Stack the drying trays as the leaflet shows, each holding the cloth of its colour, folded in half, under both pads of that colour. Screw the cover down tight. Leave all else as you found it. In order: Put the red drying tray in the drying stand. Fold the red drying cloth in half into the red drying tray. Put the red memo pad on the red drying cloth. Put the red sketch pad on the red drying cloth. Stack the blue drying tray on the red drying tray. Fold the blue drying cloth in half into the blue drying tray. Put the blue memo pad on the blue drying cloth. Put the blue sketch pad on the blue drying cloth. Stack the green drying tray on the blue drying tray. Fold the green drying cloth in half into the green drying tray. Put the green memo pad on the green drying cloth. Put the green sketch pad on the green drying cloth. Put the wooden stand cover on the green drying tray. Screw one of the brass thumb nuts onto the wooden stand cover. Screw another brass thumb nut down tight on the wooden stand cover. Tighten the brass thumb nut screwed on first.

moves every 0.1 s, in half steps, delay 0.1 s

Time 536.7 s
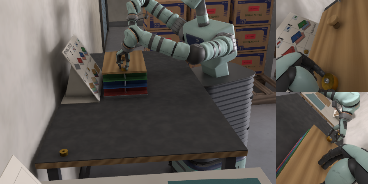C523 R490598667500600499486499401045t513511605i517568605m503568605e507552762 L479615601501600500580499440018t512482604i512439605m505463562e565590570

L504496502502440500500
L504498502500440500500
L504498500500440500500
L502496502500440500500
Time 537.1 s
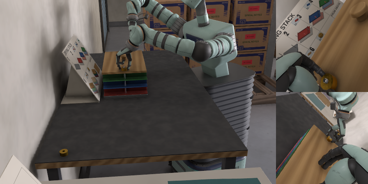C523 R490598667500600499486499401045t513511605i517568605m503568605e507552762 L479615601501600500598499482018t512482604i512439605m505463562e568585569

L502496500500440500500
L504496500502440500500
L504496500502440500500
L502498500500438498500
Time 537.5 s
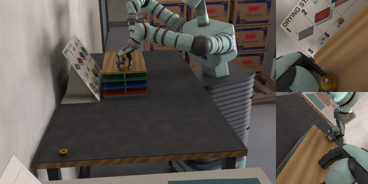C523 R490598667500600499486499401045t513511605i517568605m503568605e507552762 L479615601501600501596499528018t512482604i512439605m505463562e566579572

L502498502500438498500
L502496502500440500500
L502496502498452500500
L502496500498474500500
